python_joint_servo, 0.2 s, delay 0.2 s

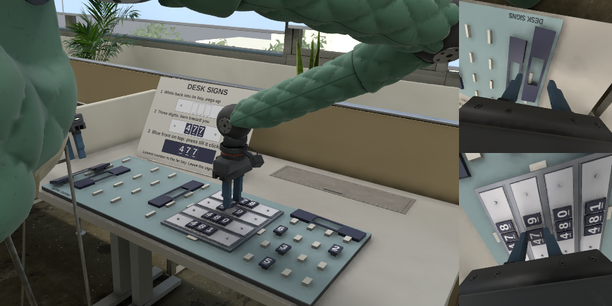R joints 71 65 -110 117 63 -62 1, 568 -360 57, 0 -1 -100, -86 51 0, 33. L joints 61 39 -84 90 84 -71 16, 762 134 78, -15 -26 -95, 49 81 -30, 51. Torso joints 817. Camera -483 -436 560, 94 8 -34, 9 -100 3
right.servo_j([1.246, 1.128, -1.922, 2.036, 1.101, -1.081, 0.021])
right.gripper.move(0.033)
left.servo_j([1.059, 0.677, -1.460, 1.567, 1.464, -1.246, 0.286])
left.gripper.move(0.051)
torso.move(0.817)

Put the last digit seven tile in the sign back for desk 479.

right.servo_j([1.237, 1.127, -1.922, 2.030, 1.092, -1.067, 0.020])
right.gripper.move(0.027)
left.servo_j([1.048, 0.662, -1.468, 1.554, 1.441, -1.238, 0.294])
